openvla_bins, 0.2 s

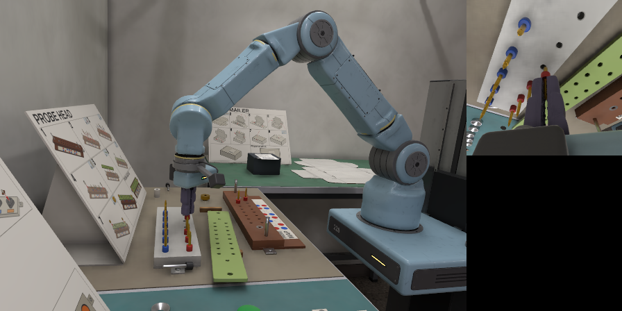R -100 116 689, -7 98 18, 55 -11 83, 3. Base. Camera 306, 7 -98 -17

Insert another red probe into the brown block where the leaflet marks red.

144 118 144 128 128 128 0 128 128 128
